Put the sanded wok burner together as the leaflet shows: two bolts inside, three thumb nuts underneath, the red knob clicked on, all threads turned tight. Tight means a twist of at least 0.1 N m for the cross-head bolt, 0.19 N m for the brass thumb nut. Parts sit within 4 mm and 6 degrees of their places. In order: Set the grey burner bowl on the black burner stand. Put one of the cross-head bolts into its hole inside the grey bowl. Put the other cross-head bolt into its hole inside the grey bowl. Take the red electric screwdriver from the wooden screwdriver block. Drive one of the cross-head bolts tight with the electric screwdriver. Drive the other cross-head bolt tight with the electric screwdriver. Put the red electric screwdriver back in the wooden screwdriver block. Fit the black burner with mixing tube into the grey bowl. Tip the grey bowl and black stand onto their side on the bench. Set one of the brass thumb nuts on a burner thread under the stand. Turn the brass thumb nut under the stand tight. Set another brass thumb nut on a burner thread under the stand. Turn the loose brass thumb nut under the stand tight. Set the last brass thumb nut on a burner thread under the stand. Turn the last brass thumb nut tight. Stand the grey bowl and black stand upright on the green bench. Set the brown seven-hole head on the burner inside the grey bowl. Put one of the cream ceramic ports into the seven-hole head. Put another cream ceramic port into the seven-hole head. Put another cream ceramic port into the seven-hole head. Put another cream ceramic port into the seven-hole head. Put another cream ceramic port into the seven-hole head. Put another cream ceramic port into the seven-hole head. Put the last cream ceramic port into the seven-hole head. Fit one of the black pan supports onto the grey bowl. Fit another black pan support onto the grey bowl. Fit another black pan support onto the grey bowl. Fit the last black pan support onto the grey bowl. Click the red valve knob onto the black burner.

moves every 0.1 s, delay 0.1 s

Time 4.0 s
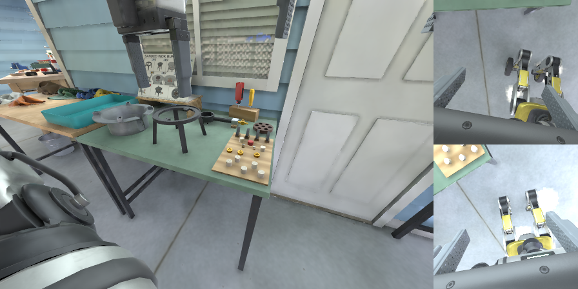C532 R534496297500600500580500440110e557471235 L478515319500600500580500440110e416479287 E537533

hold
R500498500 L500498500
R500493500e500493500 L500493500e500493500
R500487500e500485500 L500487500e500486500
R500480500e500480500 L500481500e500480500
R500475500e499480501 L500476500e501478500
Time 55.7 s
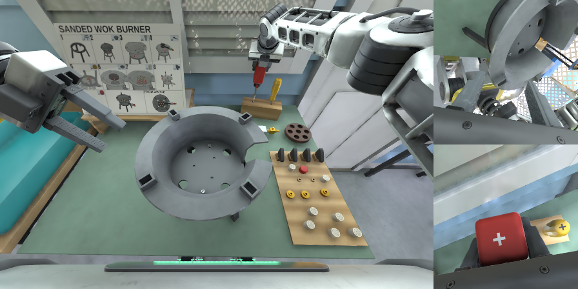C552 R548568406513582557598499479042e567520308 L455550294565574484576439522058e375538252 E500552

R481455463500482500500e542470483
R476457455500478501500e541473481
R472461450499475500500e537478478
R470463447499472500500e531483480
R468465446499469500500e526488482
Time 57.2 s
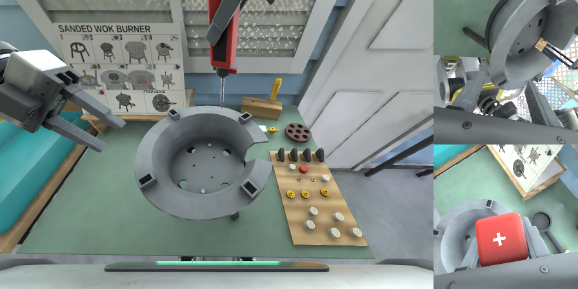C552 R500523328446582519532499595042e594500293 L455550294565574484576439522058e375538253 E500552

R486548483500485501500e498526511
R494544493500491500500e502523507
R499533498500496500500e501516504
R500517499e502508501
hold
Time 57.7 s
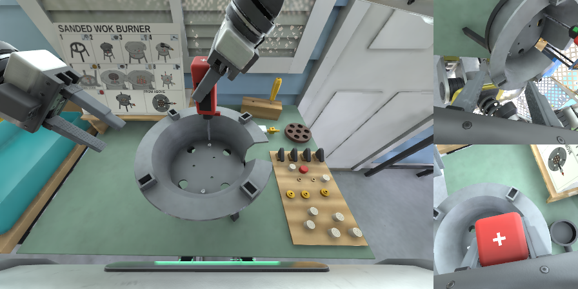C552 R493544319443582506510499599042e593510298 L455550294565574484576439522058e375538253 E500552

hold
R500499500
hold
hold
R500500500
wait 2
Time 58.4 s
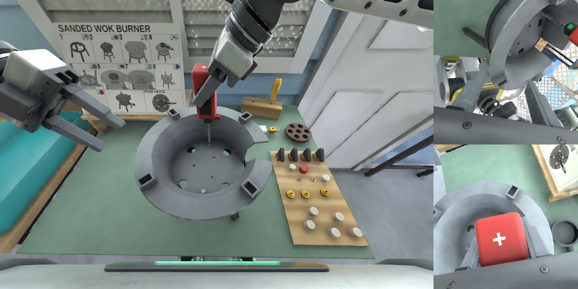C552 R493546319443582506510499599042e593511298 L455550294565574484576439522058e375538253 E500552

hold
R501501500
R501503501
R501504501499500500500
R501504500
R500504499
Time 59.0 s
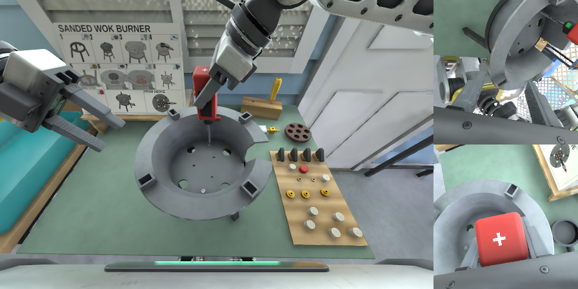C552 R493547319443582506510500599042e594512298 L455550294565574484576439522058e375538253 E500552

R500503500
R500503500
R501503500
R501505500
R500506500
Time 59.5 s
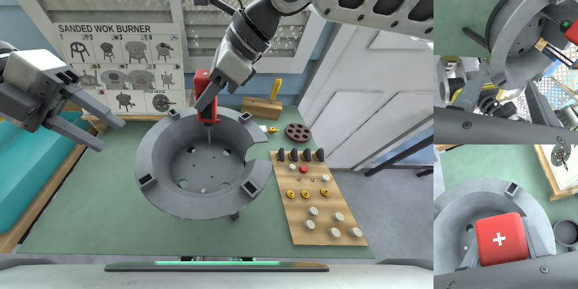C552 R493548319442582506510500599042e594513298 L455550294565574484576439522058e375538253 E500552

hold
R500507500
hold
R500507501
R500507501
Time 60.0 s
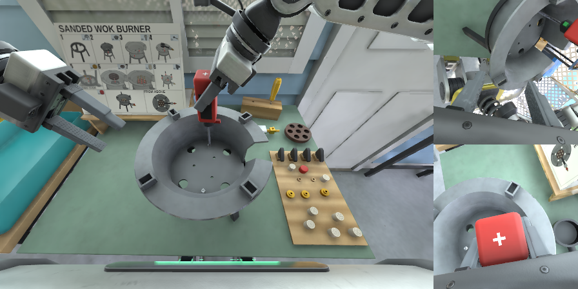C552 R493549319442581506510500599042e594513298 L455550294565574484576439522058e375538253 E500552

hold
R500507500
hold
hold
R500507501
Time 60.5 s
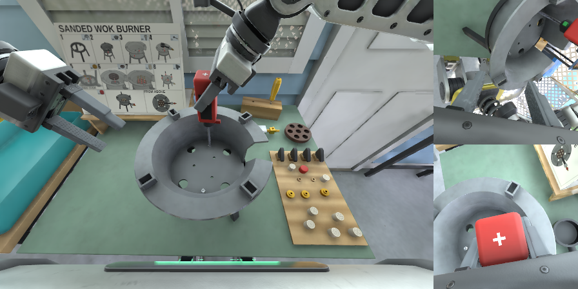C552 R493549319442582506510500599042e594513298 L455550294565574484576439522058e375538253 E500552

hold
hold
R500507500
hold
hold
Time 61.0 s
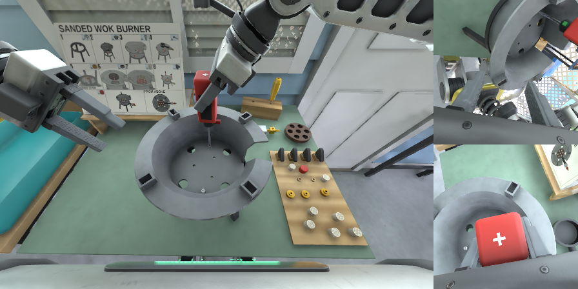C552 R493549319442582506510500599042e594513298 L455550294565574484576439522058e375538253 E500552

R500508501
hold
hold
hold
hold
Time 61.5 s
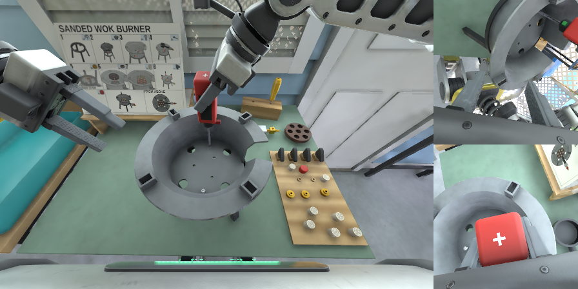C552 R493549319442582506510500599042e594513299 L455550294565574484576439522058e375538253 E500552

hold
hold
R500507500
hold
hold
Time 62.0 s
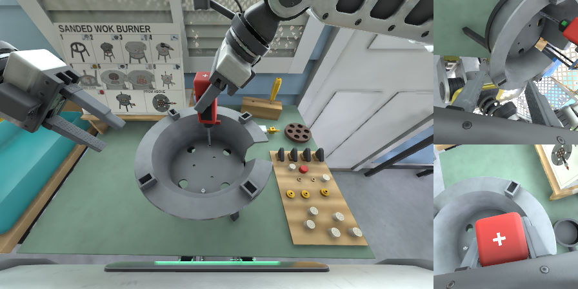C552 R493550319443582506510500599042e594513299 L455550294565574484576439522058e375538253 E500552

R501508501
hold
hold
hold
hold
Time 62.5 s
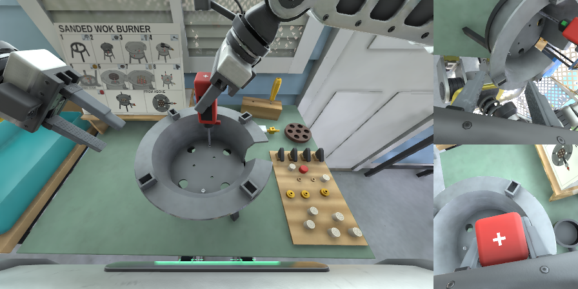C552 R493550319442581505509500600042e594514299 L455550294565574484576438522058e375538253 E500552

hold
hold
hold
hold
hold
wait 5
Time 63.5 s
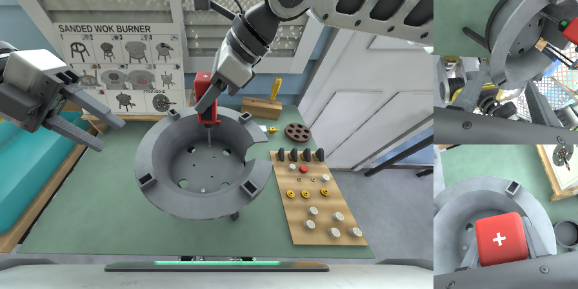C552 R493550319442581505509500600042e594514299 L455550294565574484576439522058e375538253 E500552

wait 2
R500506501500500499500
R500503501500499499500
R500493500
R500484498500499500500
R499481484501496500500
R498489467500492500500
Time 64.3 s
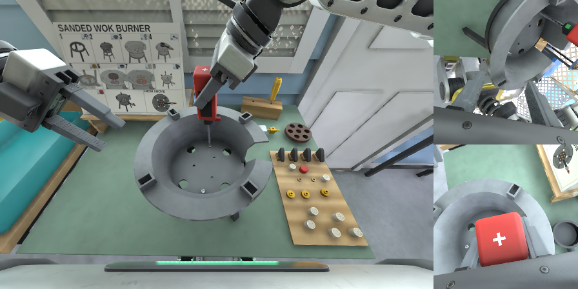C552 R493546318442582504507500600042e594513298 L455550294565574484576439522058e375538253 E500552

R497493450500486500500e503494497
R496495441500481500500e500495499
R496498439500481500500e496496501
R496502445500483500500e494499503
R497505461500488500500e494502504
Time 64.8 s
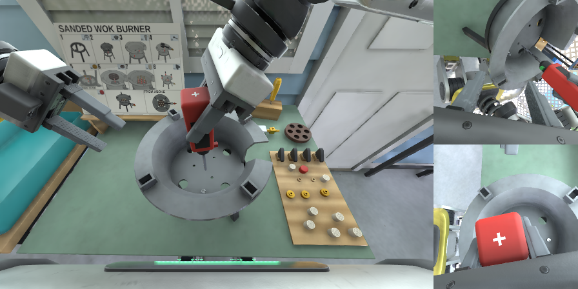C552 R491544290444582488479500598042e594510298 L455550294565574484576438522058e375538253 E500552

R498508478500494500500e496502503
R499505491e499501501
R500502497e500500500
hold
hold
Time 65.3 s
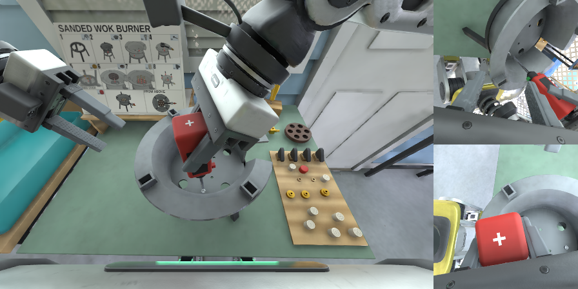C552 R490546282445582484471499596042e592511299 L455550294565574484576439522058e375538253 E500552

R500500500499500500500
R500502501
R500505501499499501500
R500506501499500501500
R501506500
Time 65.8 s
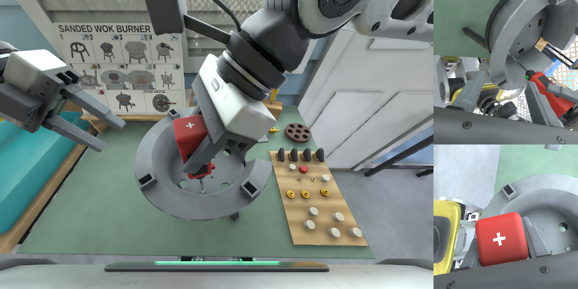C552 R490548282444581482470501595042e592512299 L455550294565574484576439522058e375538253 E500552

R500506500500500500500
R500506500
hold
hold
hold
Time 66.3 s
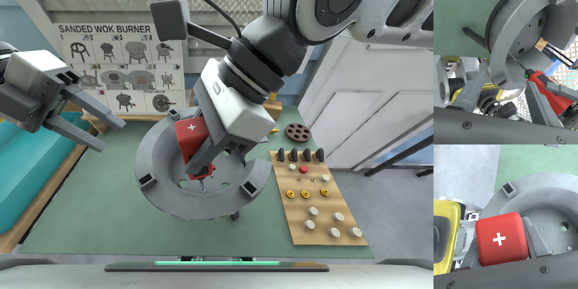C552 R490548282444581482471501596042e592513299 L455550294565574484576439522058e375538253 E500552

hold
hold
hold
hold
R499506500
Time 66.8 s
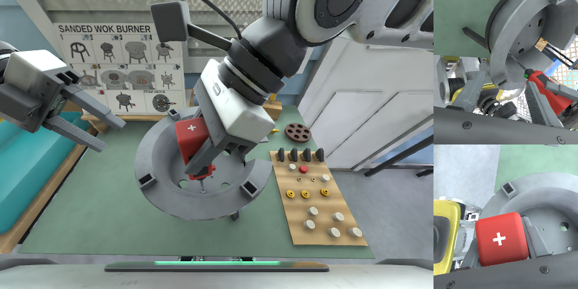C552 R490549282444581482471501596042e592513299 L455550294565574484576439522058e375538253 E500552

hold
hold
R500505500
hold
hold
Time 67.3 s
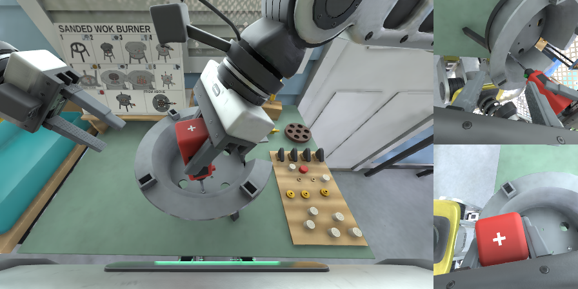C552 R490549282444581482471501596042e592513299 L455550294565574484576439522058e375538253 E500552

R500505500
hold
R500505500
hold
R499506500
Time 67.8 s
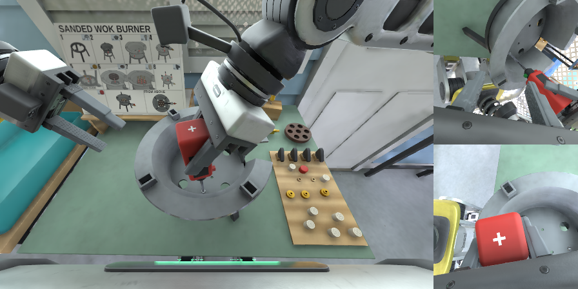C552 R490549282444581482470501596042e592513299 L455550294565574484576439522058e375538253 E500552

hold
hold
R500505500
hold
hold
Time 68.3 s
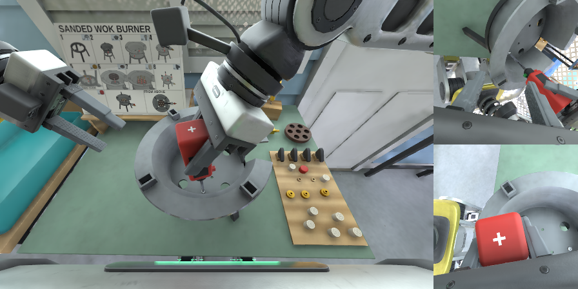C552 R490549282444581482470501596042e592513299 L455550294565574484576439522058e375538253 E500552

R500505500
hold
R500505500
hold
R499505500
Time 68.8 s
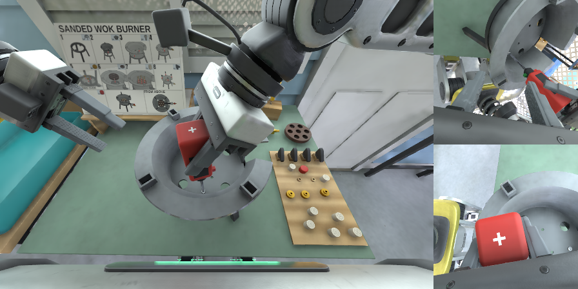C552 R490550282444581482470501596042e592514299 L455550294565574484576439522058e375538253 E500552

R499506500
hold
R500505500
hold
hold
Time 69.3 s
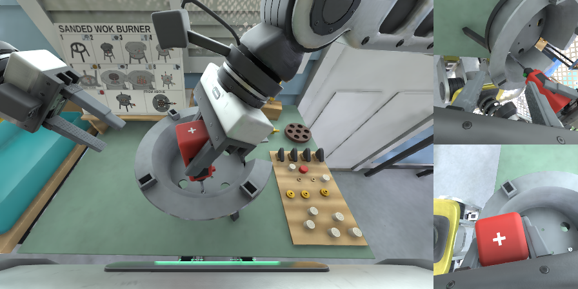C552 R490550282444581481469501595042e592514299 L455550294565574484576439522058e375538253 E500552

hold
hold
R499506501
hold
hold
R499505501
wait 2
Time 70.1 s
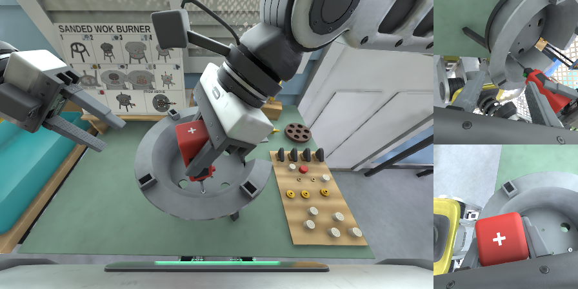C552 R490550282445581481469501595042e592514300 L455550294565574484576439522058e375538253 E500552

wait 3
R500506501
hold
hold
R500504500500500500500
R500500500500499500500
R500489500500499500500
R500474502500500500500
R501458509500505500500
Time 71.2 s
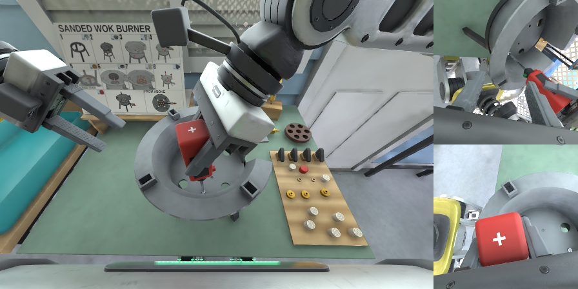C552 R490548282445581480468501595042e592514299 L455550294565574484576439522058e375538253 E500552

R503451519500511500500e503475491
R508453534500516500500e507476488
R512461547500519500500e508483489
R515471557500522500500e509490491
R518480562500525500500e508492492
